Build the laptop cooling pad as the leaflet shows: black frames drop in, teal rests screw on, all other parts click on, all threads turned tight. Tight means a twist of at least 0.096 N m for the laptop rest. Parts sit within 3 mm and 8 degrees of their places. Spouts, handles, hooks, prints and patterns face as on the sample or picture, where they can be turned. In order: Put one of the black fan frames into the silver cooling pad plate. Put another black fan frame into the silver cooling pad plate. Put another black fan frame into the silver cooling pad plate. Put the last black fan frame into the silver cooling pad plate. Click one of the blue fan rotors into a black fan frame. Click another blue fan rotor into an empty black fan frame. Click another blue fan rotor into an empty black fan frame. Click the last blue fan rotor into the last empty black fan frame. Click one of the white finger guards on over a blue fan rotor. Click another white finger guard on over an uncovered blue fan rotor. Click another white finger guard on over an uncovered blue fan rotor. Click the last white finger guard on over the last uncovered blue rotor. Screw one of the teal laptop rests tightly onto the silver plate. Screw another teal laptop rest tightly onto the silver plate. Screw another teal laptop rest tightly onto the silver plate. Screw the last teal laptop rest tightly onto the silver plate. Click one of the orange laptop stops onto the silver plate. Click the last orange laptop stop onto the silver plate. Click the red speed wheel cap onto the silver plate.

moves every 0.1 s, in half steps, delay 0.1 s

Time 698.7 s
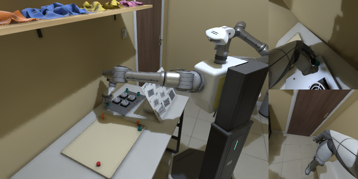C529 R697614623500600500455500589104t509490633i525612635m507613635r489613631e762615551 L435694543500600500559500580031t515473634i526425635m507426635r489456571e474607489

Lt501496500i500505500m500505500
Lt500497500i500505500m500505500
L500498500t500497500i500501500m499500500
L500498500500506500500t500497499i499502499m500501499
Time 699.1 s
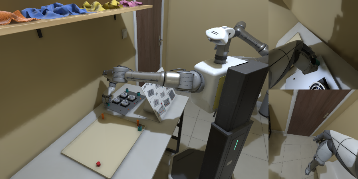C529 R697614623500600500455500589104t509490633i525612635m507613635r489613631e762615551 L435694543500600500559500580022t515469634i526430636m507431636r489456571e474607489

L502500500500518500500t501491497i499505498m500504497r500500498
L500500498500538500500t501485496i499509498m500508497r500500497
L500498498500556500500t501486496i499509498m500508497r500500497e494472466
L500498498500574500500t501486496m500508498r500500497
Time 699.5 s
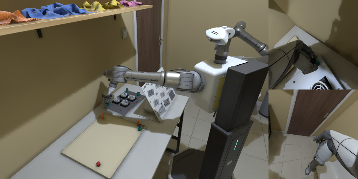C529 R697614623500600500455500589104t509490633i525612635m507613635r489613631e762615551 L435694543500600500571500571020t516467633i526431635m507431635r489456569e473605486

L500498498500586500500t501485496r500500497
L500498498502590500500t501485495i498508497m499508497r500500497
L500498500502590500500t501485496r500499497
L500498500502590500500t501485496r500499497
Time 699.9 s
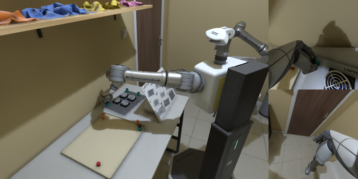C529 R697614623500600500455500589104t509490633i525612635m507613635r489613631e761615552 L435694543500600500599500516019t516467634i526432635m507432635r489456565e471599473

L500498500502590498500t501484496r500499497
L502500498500588498500t501484495r500499497
L502500498502584498500t501484495e502492458
L502500500502572498500t500485495r500499498
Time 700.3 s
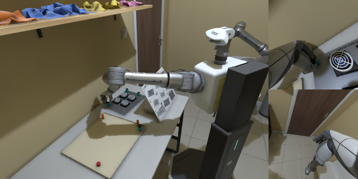C529 R697614623500600500455500589104t509490633i525612635m507613635r489613631e761615552 L435694543500600499587499450019t516467634i525432635m506432635r489455562e471596459

L502498500502558500500t500485496r500499499
L500498500504538500500t500485495
Lt500485495
Lt500484495m501506498
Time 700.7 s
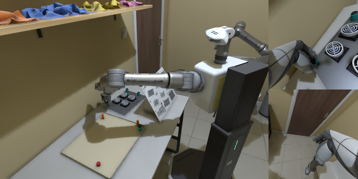C529 R697614623500600500455500589104t509490633i525612635m507613635r489613631e762615551 L435694543500600499557499418019t516468634i525432635m506433634r489454560e471597453

Lt500484495
L500498500500500500500t500485496i500506498
Lt500493498i500503499m500503499
Lt500501500i499500500m499500500
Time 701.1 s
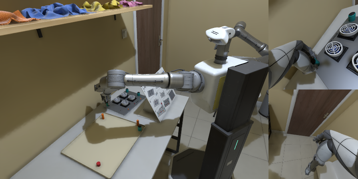C529 R697614623500600500455500589104t509490633i525612635m507613635r489613631e762614551 L435694542500600500556500417019t516468634i525432635m507432635r489454560e471597452

Li499499500
L502498500m499499500
L504498500500484500500t500500499i500498500m500498500
L504500498500462500500t500501500i500498500m500497500
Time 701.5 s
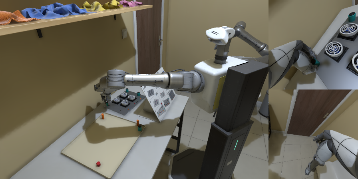C529 R697614623500600500455500589104t509490633i525612635m507613635r489613631e762614551 L435695543500600500558500418023t515470634i525431635m506431635r489454560e471597453

L502500498498446500500t500503500i500496500m500496500
L500498500498426500500t500502500i500497500e498502534
L498496500500410502500
L498496498500404502500i500499500m501498500r500502504
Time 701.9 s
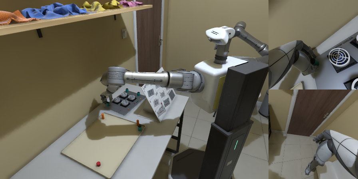C529 R697614623500600500455500589104t509490633i525612635m507613635r489613631e762614551 L436695543501600500588499453029t515472633i525427635m506427635r489454560e471595458

L500496500498404502500t500501500i501499500r500503507
L500498498496404502500i501498500r500503507
L500498498496404502500t500501501r500501506
L502500498498404502500r500500505
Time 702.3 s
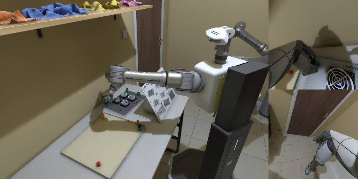C529 R697614623500600500455500589104t509490633i525612635m507613635r489613631e762615551 L435694543501600501597499523031t515473633i526426635m507426635r489457567e471599471

L502500498498408500500
L502498498498422500500m500499500
L502498496498444500500
L502500498498470500500
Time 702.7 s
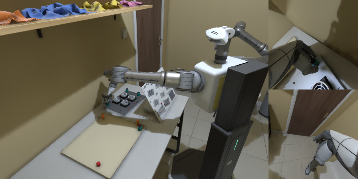C529 R697614623500600500455500589104t509490633i525612635m507613635r489613631e762615551 L435694543500600501566500575032t515473634i526425635m507425635r489457571e473605486

hold
L502498498
hold
L500498498t500497500i500501500m500502500
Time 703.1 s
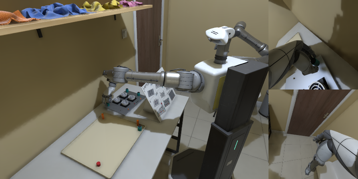C529 R697614623500600500455500589104t509490633i525612635m507613635r489613631e762615551 L435694543500600500559500581032t515473634i526425635m507425635r489457571e474607489

Lt501495500i500504500m500505500
Lt501495500i500508500
Lt501495500i500503500m500504500
Lt501496500i500504500m500504500
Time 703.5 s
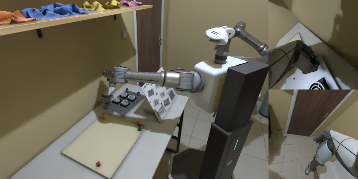C529 R697614623500600500455500589104t509490633i525612635m507613635r489613631e762615551 L435694543500600500559500580023t515469634i526430635m507429635r489457571e474607489

L500498498t500501500i500498500m500505500
L500498498500502500500t500496498i499503499m500502499
L500500498500508500500t501489497i499505499m500504498r500499497
L500500498500520500500t501488497r500500497
L500498498500542500500t501490497r500500497
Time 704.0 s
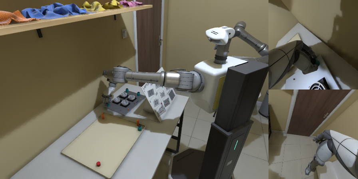C529 R697614623500600500455500589104t509490633i525612635m507613635r489613631e762615551 L435694543500600500561500579021t516468634i526431635m507431635r489456571e474607489

L500498498502562500500t501489497r500500497
L500498498502576500500t501488497i499505499m500505498r500500497
L500498498500586500500t501486496i499506498m500506498r500500497
L498498498500590500500t501484496i499507498r500499497e494470434
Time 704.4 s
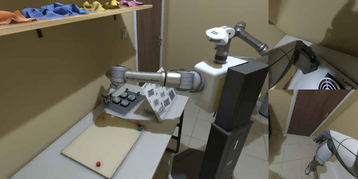C529 R697614623500600500455500589104t509490633i525612635m507613635r489613631e762615551 L435694543500600500589500546020t516467634i526431635m507431635r489456566e472602479

L498498498502592500500t501484495m500506497r500499497
L500498498502592498500t501484495r500499497
L500498498502590498500t501484495r500499497
L500500500502586498500t501484495
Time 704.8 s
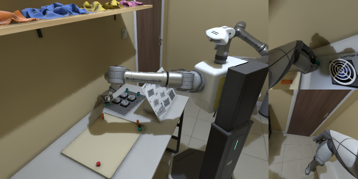C529 R697614623500600500455500589104t509490633i525612635m507613635r489613631e762615551 L435695542500600499598500478019t516467634i526432635m507431635r489455563e471597464

L500500500502582498500t501484495r500499499
L502498500502570498500t501484495r500499499
L500498500504556500500t501485495
L498498502504532500500t501485495
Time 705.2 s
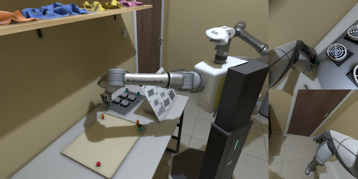C529 R697614623500600500455500589104t509490633i525612635m507613635r489613631e762614551 L435695542501600499568499426019t516467634i526431635m507431634r489454560e471597454

L500498502502512500500t501484495m500506498
Lt501483495
Lt501483495m500505499
L500498500t501487497i499504499m500504499
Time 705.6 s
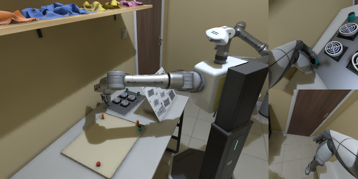C529 R697614623500600500455500589104t509490633i525612635m507613635r489613631e762614551 L435695542500600500556500417019t516468634i526432635m507432634r489454560e471599452

Lt500496499i500501500m500501500
L500498500500498500500t500501500i500499500m500500499
Lm500499500
L502498500500496500500i500499500m500498500
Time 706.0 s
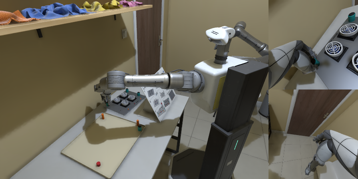C529 R697614623500600500455500589104t509490633i525612635m507613635r489613631e762614551 L435694543500600500556500417021t515469634i526432635m507431635r489454560e471599452

L504500498498478500500t500500499i500498500m500498500
L502500498498458500500t500502500i500496500m500497500
L502498500498440500500t500503500m500497500
L500498498498420502500i500497500r500500501
